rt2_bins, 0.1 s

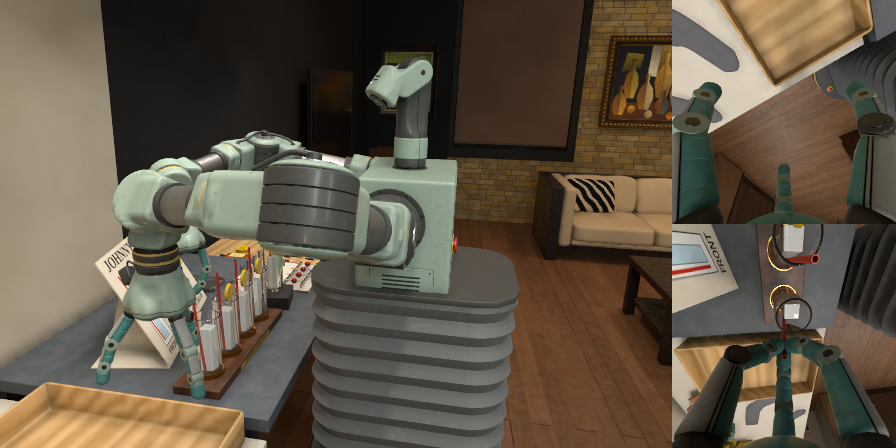R 477 71 228, -14 1 -99, -86 49 13, 1, tips 0 -8 146, 8 4 146, -8 4 147. L 320 439 272, 0 0 -100, 0 -100 0, 142, tips 0 82 147, 71 -41 147, -71 -41 147. Base. Camera -65 1047 670, 21 -94 -26, -97 -22 1

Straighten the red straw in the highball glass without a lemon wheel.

0 125 130 129 127 124 128 255 128 128 128 128 128 128 128 128 128 128 128 128 128 128 128 0 128 128 128 128 128 128 128 128 128 128 128 128
